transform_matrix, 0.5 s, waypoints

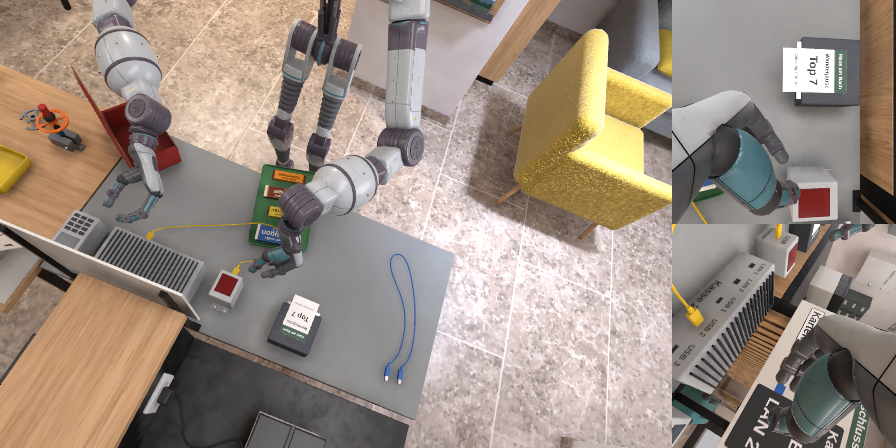R 852 -216 1015, 88 -36 -30, 33 93 -14, 31, tips 21 32 153, 30 84 154, 6 83 154. L 833 169 946, 56 -57 -61, 20 -62 76, 14, tips 22 -34 154, 23 -82 155, 8 -55 93. Base. Camera 1127 294 1992, -44 1 -90, -35 92 18
right matrix: -0.328 0.332 0.884 0.852 -0.027 0.933 -0.360 -0.216 -0.944 -0.142 -0.297 1.015; gripper: 0.031; thumb: 0.021 0.032 0.153; index: 0.030 0.084 0.154; middle: 0.006 0.083 0.154
left matrix: 0.804 0.204 0.559 0.833 0.549 -0.615 -0.566 0.169 0.228 0.761 -0.607 0.946; gripper: 0.014; thumb: 0.022 -0.034 0.154; index: 0.023 -0.082 0.155; middle: 0.008 -0.055 0.093
base: 0.000 0.000 0.000

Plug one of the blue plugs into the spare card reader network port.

right matrix: -0.328 0.333 0.884 0.852 -0.027 0.932 -0.361 -0.216 -0.944 -0.142 -0.296 1.015; thumb: 0.022 0.032 0.153
left matrix: 0.829 0.089 0.552 0.852 0.329 -0.876 -0.352 0.360 0.452 0.473 -0.756 0.941; gripper: 0.013
